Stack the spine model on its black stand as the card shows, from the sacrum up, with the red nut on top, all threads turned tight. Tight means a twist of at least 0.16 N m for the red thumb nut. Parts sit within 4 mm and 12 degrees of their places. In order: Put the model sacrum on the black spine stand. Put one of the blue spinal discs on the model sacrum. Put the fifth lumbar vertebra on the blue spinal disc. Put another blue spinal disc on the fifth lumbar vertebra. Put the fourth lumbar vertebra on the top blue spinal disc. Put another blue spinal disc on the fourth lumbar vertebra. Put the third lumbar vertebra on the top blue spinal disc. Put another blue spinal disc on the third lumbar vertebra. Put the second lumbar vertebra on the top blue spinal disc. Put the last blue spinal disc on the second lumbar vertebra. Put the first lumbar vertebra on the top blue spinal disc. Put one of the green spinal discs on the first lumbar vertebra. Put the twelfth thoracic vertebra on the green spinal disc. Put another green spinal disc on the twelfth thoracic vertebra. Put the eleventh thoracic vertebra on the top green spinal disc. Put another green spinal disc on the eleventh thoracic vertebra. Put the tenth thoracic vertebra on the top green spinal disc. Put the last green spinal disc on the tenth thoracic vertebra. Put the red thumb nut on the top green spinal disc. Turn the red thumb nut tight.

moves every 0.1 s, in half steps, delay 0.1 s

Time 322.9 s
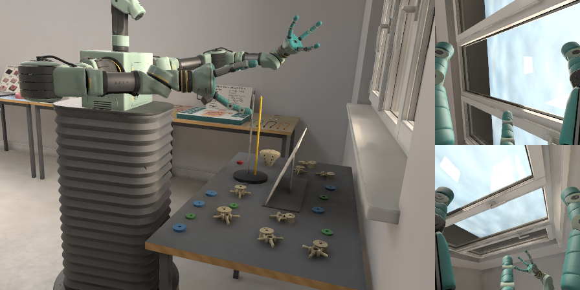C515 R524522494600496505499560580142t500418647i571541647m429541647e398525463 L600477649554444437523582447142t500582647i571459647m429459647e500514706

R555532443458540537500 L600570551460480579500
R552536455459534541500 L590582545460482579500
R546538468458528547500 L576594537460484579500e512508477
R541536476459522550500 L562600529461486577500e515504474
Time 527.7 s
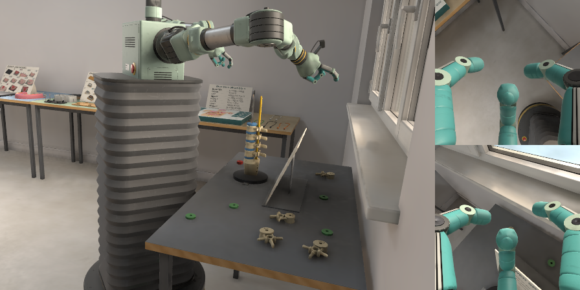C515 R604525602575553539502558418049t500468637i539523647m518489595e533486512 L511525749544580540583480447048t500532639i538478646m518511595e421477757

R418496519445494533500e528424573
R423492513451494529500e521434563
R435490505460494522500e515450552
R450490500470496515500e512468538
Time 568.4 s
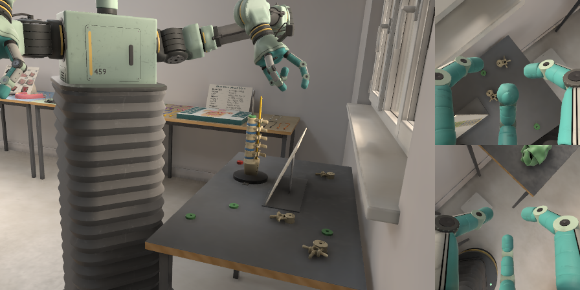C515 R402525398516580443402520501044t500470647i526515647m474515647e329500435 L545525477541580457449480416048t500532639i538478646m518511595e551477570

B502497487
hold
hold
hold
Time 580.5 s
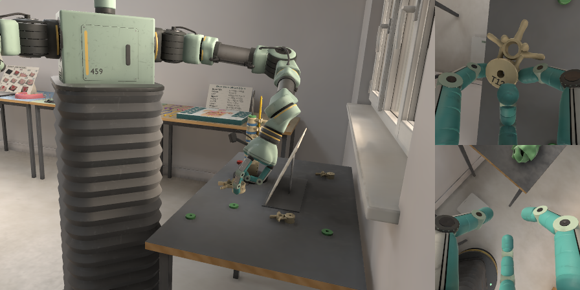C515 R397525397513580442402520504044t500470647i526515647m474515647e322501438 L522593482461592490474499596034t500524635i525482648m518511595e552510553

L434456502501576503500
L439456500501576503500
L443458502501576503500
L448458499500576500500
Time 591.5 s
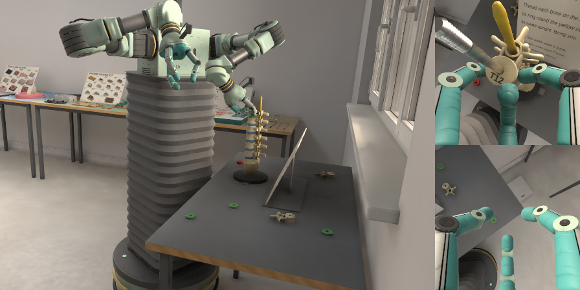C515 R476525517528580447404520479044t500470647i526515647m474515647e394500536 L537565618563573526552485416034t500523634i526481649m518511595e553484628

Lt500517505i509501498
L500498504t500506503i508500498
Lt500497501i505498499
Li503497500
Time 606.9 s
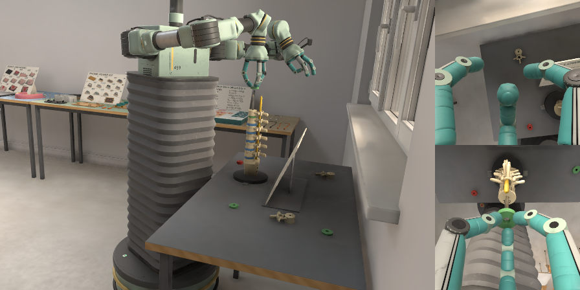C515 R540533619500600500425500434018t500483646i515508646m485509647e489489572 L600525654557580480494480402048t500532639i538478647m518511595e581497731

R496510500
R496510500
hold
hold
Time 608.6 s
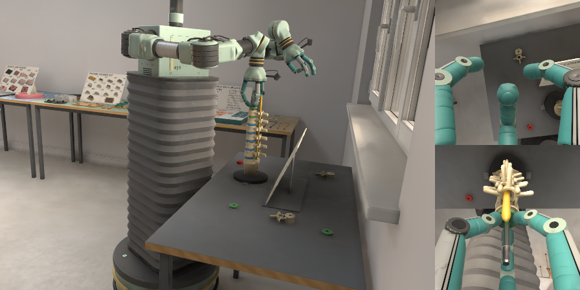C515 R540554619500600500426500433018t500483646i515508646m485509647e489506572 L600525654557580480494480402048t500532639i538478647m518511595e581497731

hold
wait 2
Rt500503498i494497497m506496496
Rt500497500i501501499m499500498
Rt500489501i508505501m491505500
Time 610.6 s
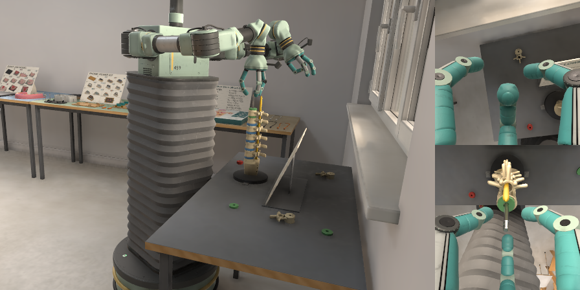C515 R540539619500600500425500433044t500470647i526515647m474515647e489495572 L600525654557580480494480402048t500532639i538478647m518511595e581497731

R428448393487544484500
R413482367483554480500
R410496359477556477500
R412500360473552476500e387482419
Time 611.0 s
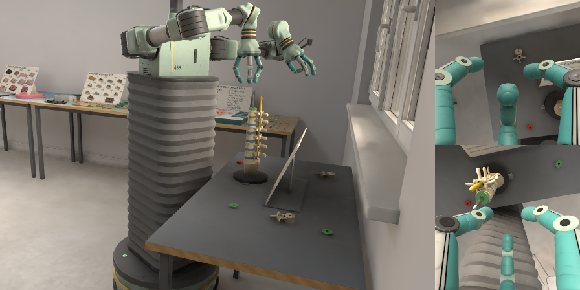C515 R531528604508599493413504451044t500470647i526515647m474515647e476482560 L600525654557580480494480402048t500532639i538478647m518511595e581497731

R414500361470548478500e388486430
R416498362469540480500e389492439
R416498362470534483500e385500444
R414494361470524483500e380510449
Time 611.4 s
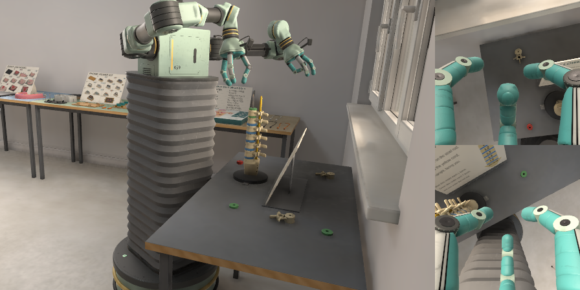C515 R517528579517595474403511476044t500470647i526515647m474515647e456479547 L600525654557580480494480402048t500532639i538478647m518511595e581497731

R410492359473514486500e370530449
R407492360475506487500
R405492361480500491500
R403492365482496492500
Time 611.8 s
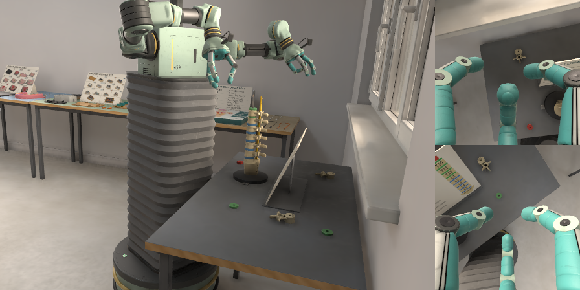C515 R503527555522588457403517485044t500470647i526515647m474515647e434482538 L600525654557580480494480402048t500532639i538478647m518511595e581497731

R403490367485494494500
R404490370487496494500
R406490375491498496500
R417492393493500497500
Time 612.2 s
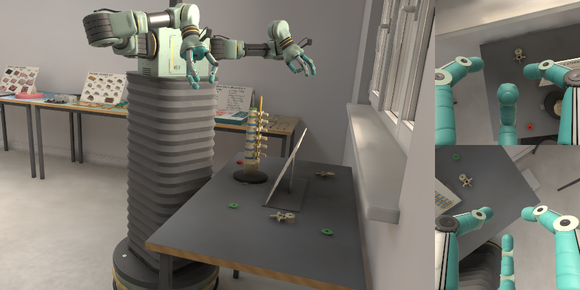C515 R487526533527583451404519481044t500470647i526515647m474515647e409493535 L600525654557580480494480402048t500532639i538478647m518511595e581497731

R435492418494500498500
R462494451
hold
R495498496
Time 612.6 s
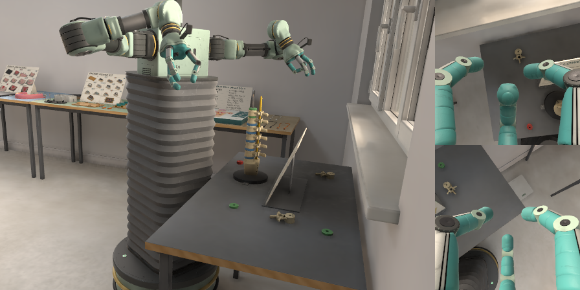C515 R475525517528581448404520480044t500470647i526515647m474515647e393500537 L599525654557580480494480402048t500532639i538478647m518511595e581497731

hold
hold
hold
hold
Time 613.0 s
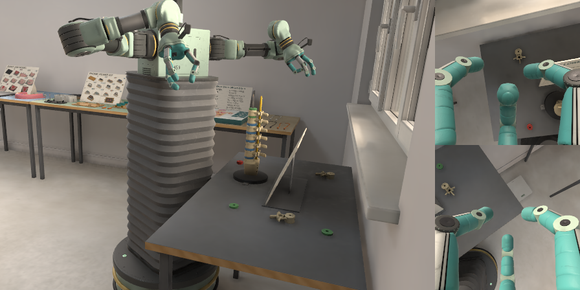C515 R475525516528580448404520480044t500470647i526515647m474515647e393500537 L600525654557580480494480402048t500532639i538478647m518511595e581497731

B500500499
B500500490
B500499473
B500499454
B500499440
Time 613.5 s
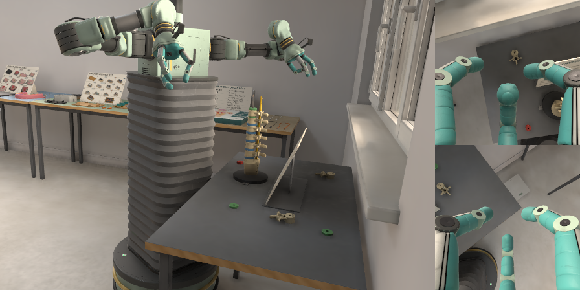C515 R468525515525580446403520484044t500470647i526515647m474515647e389500539 L599525647556580477490480403048t500532639i538478647m518511595e583497727

B500499435
B500499438
B500499449
R500496504 B500499466
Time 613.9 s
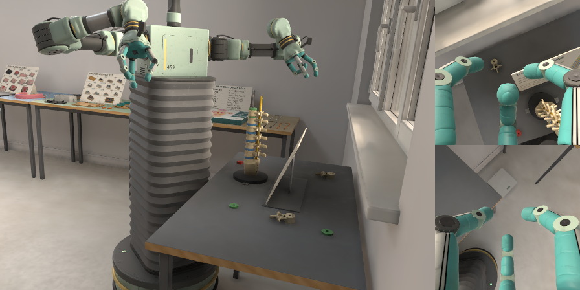C515 R441525513516581443402520501044t500470647i526515647m474515647e367500550 L592525621551580469473480406048t500532639i538478647m518511595e591497703

hold
hold
hold
hold
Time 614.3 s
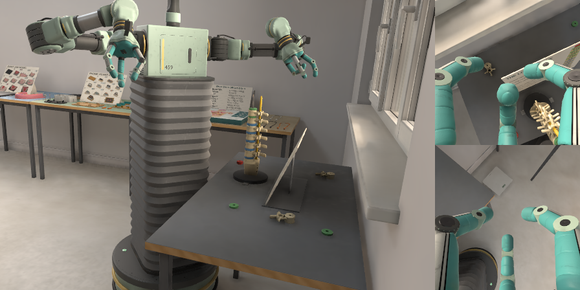C515 R434525514514580442402520505044t500470647i526515647m474515647e360500555 L590525615550580466469480407048t500532639i538478647m518511595e592497694

hold
hold
L508512506502492501500
L522530509503480503500
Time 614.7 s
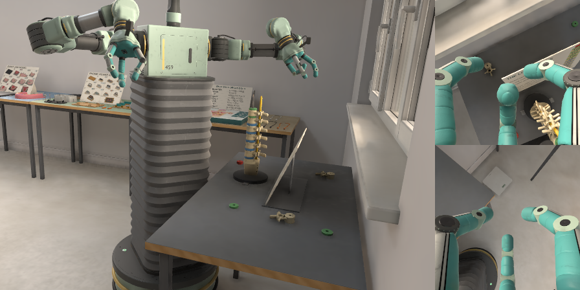C515 R434525514513581442402520505044t500470647i526515647m474515647e360500555 L590525615550580466470480407048t500532639i538478647m518511595e592497695

L540554513506466507500
L552568516509456508500
L558582518511446511500
L560588522512438514500
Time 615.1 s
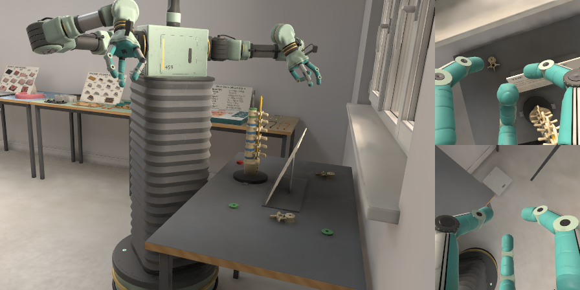C515 R434525514513580442402520505044t500470647i526515647m474515647e360500555 L597534618552583479489483402048t500532639i538478647m518511595e592499694

L555586524510430517500
L547580522508428517500
L539570521506426518500
L531564520504428517500
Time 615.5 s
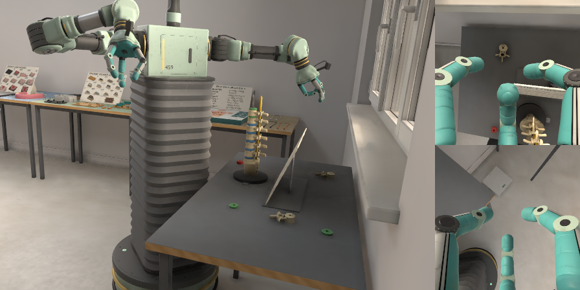C515 R434525514513581442402520505044t500470647i526515647m474515647e360500555 L606549622547588504529489405048t500532639i538478647m518511595e593502689

L524556519502426516500
L520552519502428516500
L516546518500426515500
L513542516497426516500
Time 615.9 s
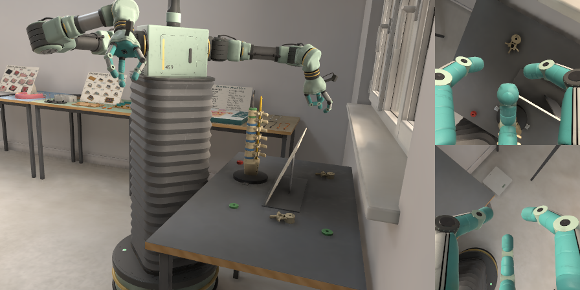C515 R434525514513580442402520505044t500470647i526515647m474515647e360500555 L610559625531592523567496425048t500532639i538478647m518511595e593504683

L508540517494426515500
L508538517492428514500
L506536518493428512500
L506532516493428512500
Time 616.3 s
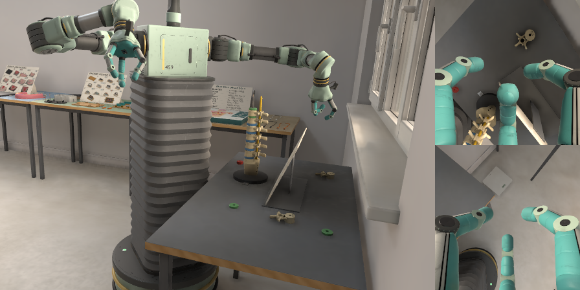C515 R434525514513580442402520505044t500470647i526515647m474515647e360500555 L612566628512595529592501460048t500532639i538478647m518511595e593505680

L504530515491426511500
L504530515490426509500
L504530515488426508500
L504530515487426505500
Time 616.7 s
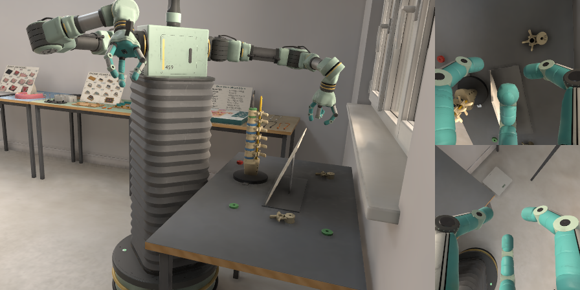C515 R434525514513580442402520505044t500470647i526515647m474515647e360500555 L612572630493596525600506502048t500532639i538478647m518511595e593506681

L504528515487426505500
L503530514487426505500
L503528512486426503500
L503530512487426501500
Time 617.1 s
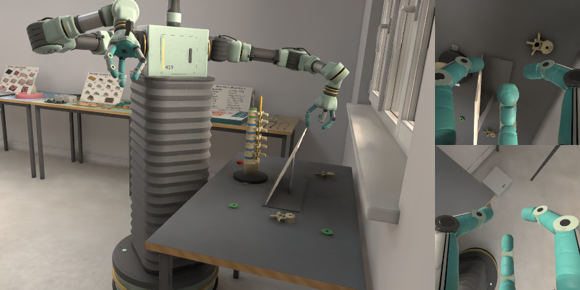C515 R434525514513580442402520505044t500470647i526515647m474515647e360500555 L613578632482597513590511543048t500532639i538478647m518511595e592508686

L506530511486426498500
L508532512486426498500
L509532510486426498500
L511534509486426496500
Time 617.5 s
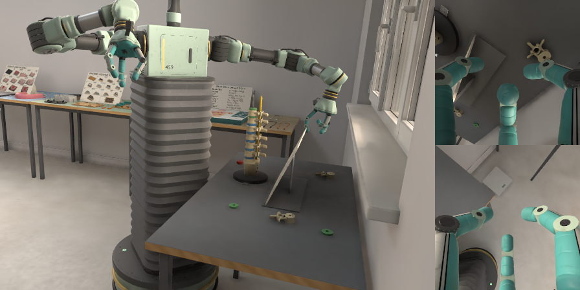C515 R435525514513580442402520505044t500470647i526515647m474515647e360500555 L614583633480598496564516575048t500532639i538478647m518511595e592509694

L512538507487426494500
L514542508488426493500
L517544507489426491500
L519548506491426492500
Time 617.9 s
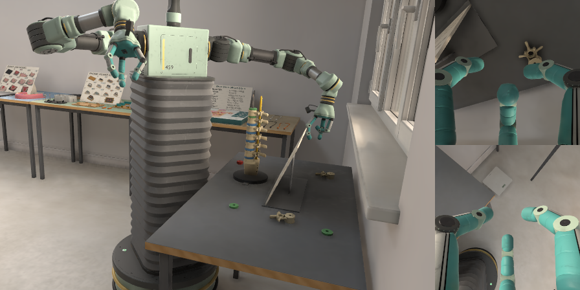C515 R435525514513580442402520505044t500470647i526515647m474515647e360500555 L617590634488598482527520594048t500532639i538478647m518511595e591510701

L523554503491426490500
L523562501491426490500e499510497
L524572499492428488500
L525578498494434489500
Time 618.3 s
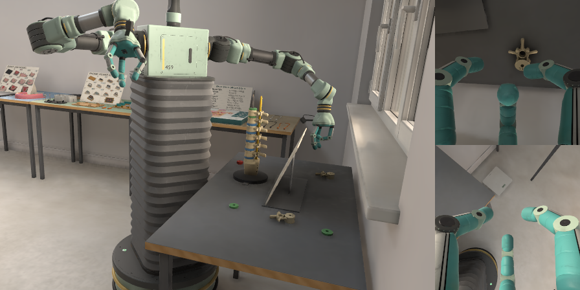C515 R435525514513580442402520505044t500470647i526515647m474515647e360500555 L622600634502597475487525596048t500532639i538478647m518511595e590512704

L520576500496444489500
L513566499498458490500
L506548501499472493500
L502534501498482495500
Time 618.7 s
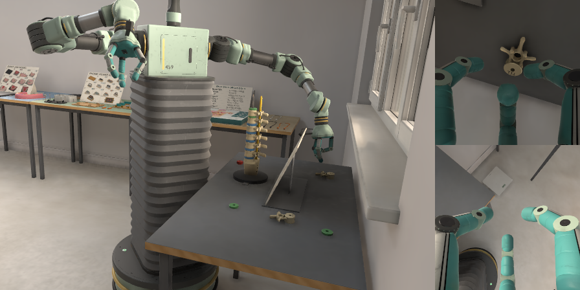C515 R435525514513581442402520505044t500470647i526515647m474515647e360500555 L626613633515596476459528587048t500532639i538478647m518511595e590516700

L499518502499490497500
hold
hold
L497496501
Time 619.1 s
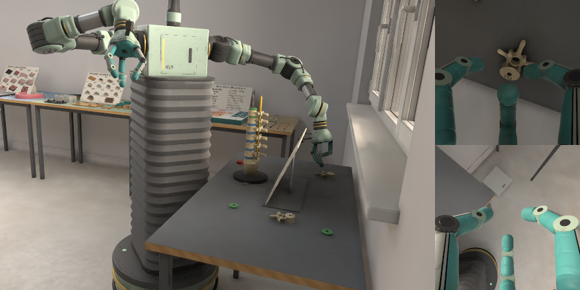C515 R435525514513580442402520505044t500470647i526515647m474515647e360500555 L626617633518595477455529584048t500532639i538478647m518511595e590518698

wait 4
L498496499
hold
hold
L518512499
L537528496
L557546494500502500500
L561554494
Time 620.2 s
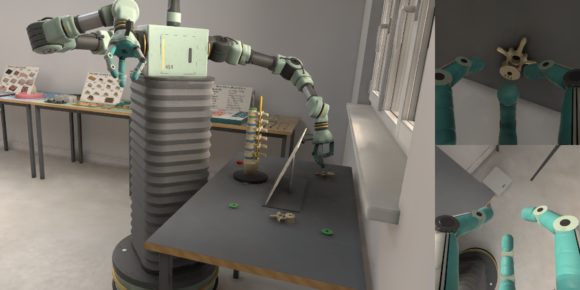C515 R434525514513580442402520505044t500470647i526515647m474515647e360500555 L628618633518595476455529584048t500532639i538478647m518511595e590520696

L550550495
L531542498
L515528500
L506518502
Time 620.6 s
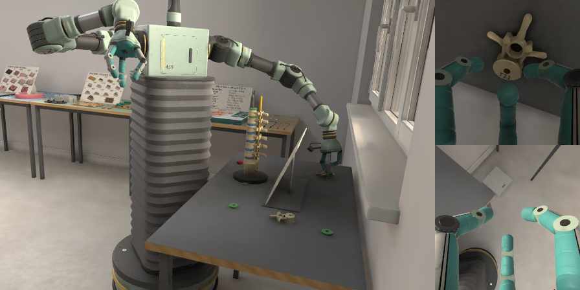C515 R435525514513581442402520505044t500470647i526515647m474515647e360500555 L637627632517596476455529585048t500532639i538478647m518511595e588528687

L499508502
hold
hold
Lt500499498
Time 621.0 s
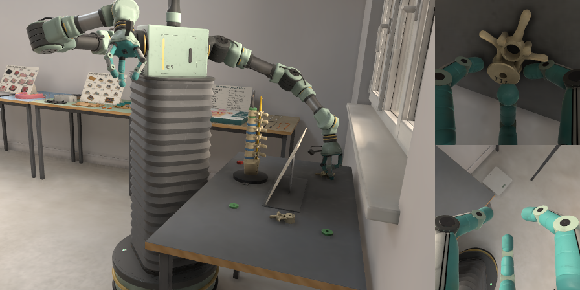C515 R434525514513580442402520505044t500470647i526515647m474515647e360500555 L638630632518596476455529585048t500532638i538478647m518511595e588531685

hold
hold
Lt500492499i490506501
Lt500493500
L499496502i490506500
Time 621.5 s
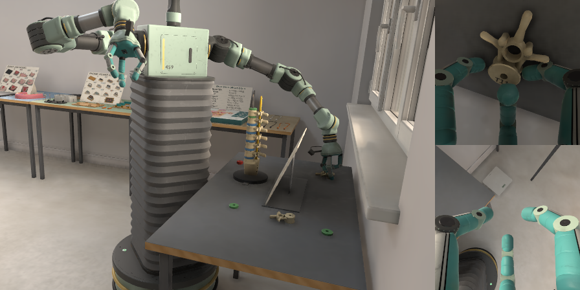C515 R435525514513581442402520505044t500470647i526515647m474515647e360500555 L638630632518596476455529585042t500527636i534480648m518511595e588531685

Lt500498501i490506499
Li492505499
Lt500497499i489507498
Lt500496497i490507497
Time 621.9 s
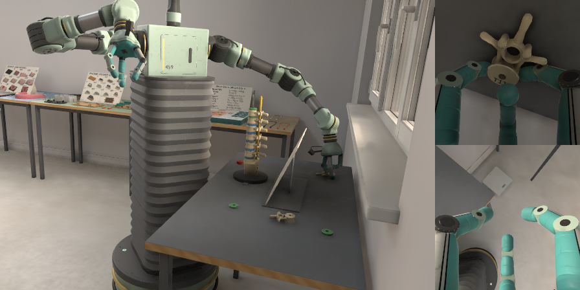C515 R435525514513580442402520505044t500470647i526515647m474515647e360500555 L638630632518596476455529585035t500525638i526484648m518511595e588531685

Lt500497497
hold
Lt500495497
Lt500494497
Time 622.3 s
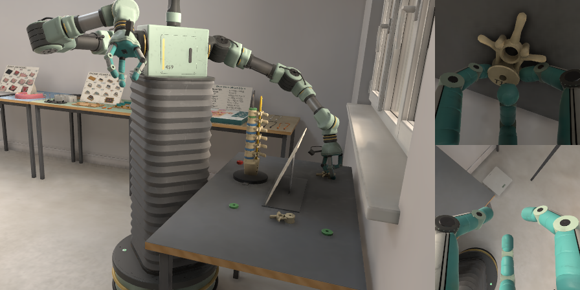C515 R435525514513580442402520505044t500470647i526515647m474515647e360500555 L638630632518596476455529585034t500525637i523483648m518511595e588531685

hold
hold
L497476501
L495454502500502500500
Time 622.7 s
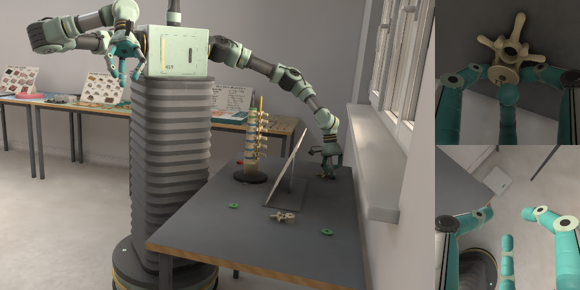C515 R435525514513580442402520505044t500470647i526515647m474515647e360500555 L638630632518596476455529585033t500525636i523483648m518511595e588531685

L483428504500514500500
L466414509500528500500
L445400511500546500500
L427392512500560500500
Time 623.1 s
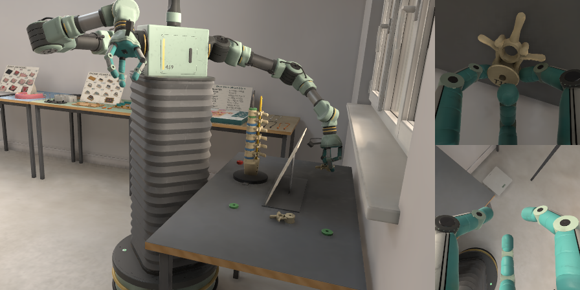C515 R435525514513581442402520505044t500470647i526515647m474515647e360500555 L635620632516596475463529588033t500525636i523483648m518511595e589524691

L417386510499570502500
L411386510501574503500
L410386507501576503500
L409386505501576503500
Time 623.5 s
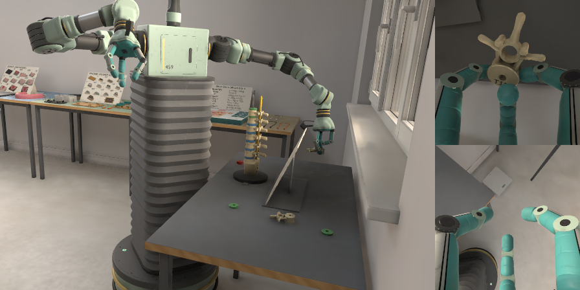C515 R434525514513580442402520505044t500470647i526515647m474515647e360500555 L622601634505596471499529596033t500525636i523483648m518511595e590513705

L410386503499576502500
L410386501501576503500
L409384498502578501500
L410384496502578501500
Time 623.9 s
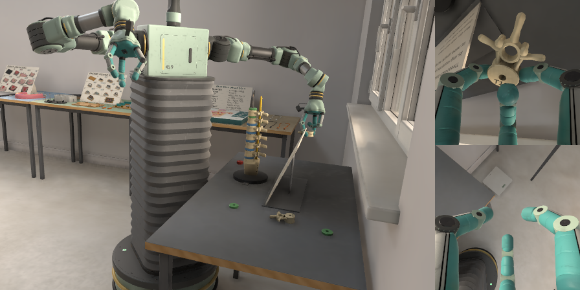C515 R435525514513580442402520505044t500470647i526515647m474515647e360500555 L607583634493596472539528587033t500525636i523483648m518511595e588506714

L409384494502578501500
L412386493501576503500
L411388490501576503500
L411390488501576503500
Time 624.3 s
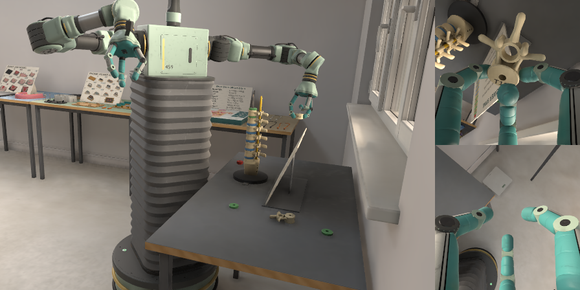C515 R435525514513580442402520505044t500470647i526515647m474515647e360500555 L592564634482596479573528563033t500525636i523483648m518511595e587503715

L411392484502576501500
L412396482500578500500
L413400480500576500500
L414404478502576501500
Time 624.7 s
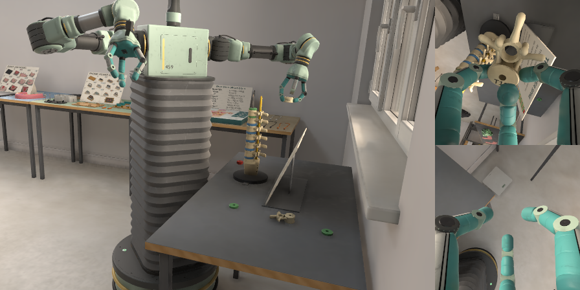C515 R435525514513580442402520505044t500470647i526515647m474515647e360500555 L578547632475596489593527526033t500525636i523483648m518511595e589502709

L414410476502576501500
L417418475502574501500e512456407
L425434477502568501500e506440415
L435446479502560501500e498414434
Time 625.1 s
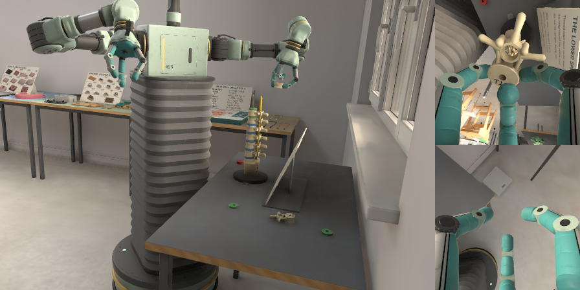C515 R435525514513581442402520505044t500470647i526515647m474515647e360500555 L564533628473596501595527485033t500525636i523483648m518511595e592499695

L438456478500556500500e489400439
L435460474500560500500e478378439
L429468467500566500500e472380427
L426480464500570500500e467398414
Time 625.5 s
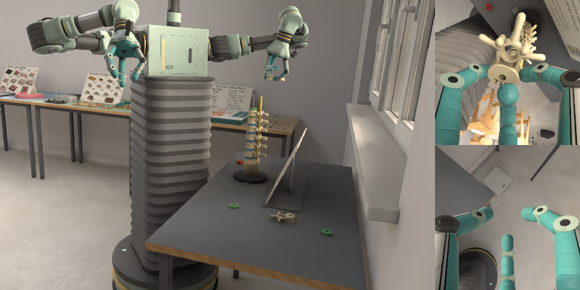C515 R434525514513580442402520505044t500470647i526515647m474515647e360500555 L553526624475596510584527453033t500525636i523483648m518511595e591483685

L425500457500570500500e470436398
L425520453499570502500e472470388
L433536454499560502500
L445542461499546502500
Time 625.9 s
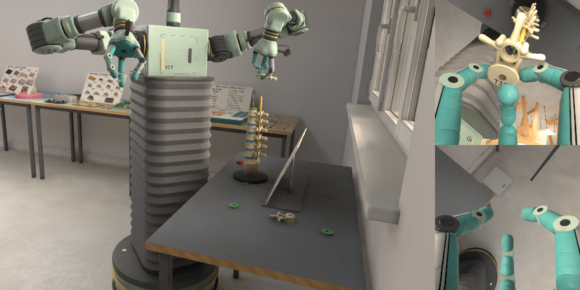C515 R434525514513580442402520505044t500470647i526515647m474515647e360500555 L541526616481596520558527424033t500525636i523483648m518511595e586469669

L462536473498528499500
L475528483498518499500
L486516492
hold
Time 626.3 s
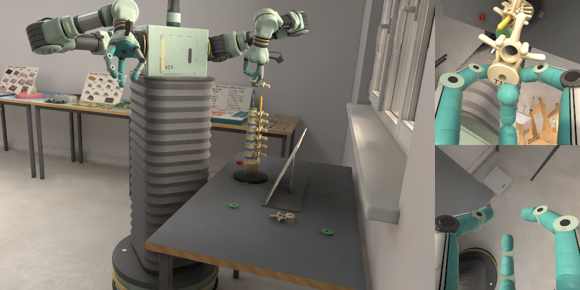C515 R434525514513581442402520505044t500470647i526515647m474515647e360500555 L535532611485596523544527414033t500525636i523483648m518511595e583471657

hold
hold
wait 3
L502498505
hold
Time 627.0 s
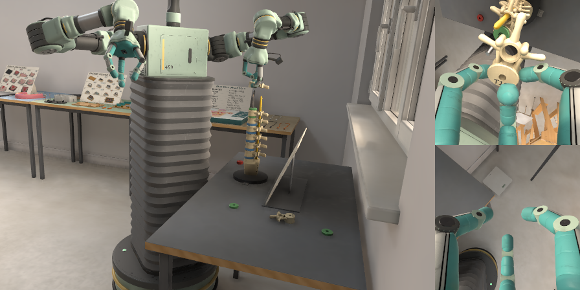C515 R434525514513581442402520505044t500470647i526515647m474515647e360500555 L534533611485596523543527414033t500525636i523483648m518511595e583472655

hold
hold
hold
L506500522500500496500
L511502541499502493500
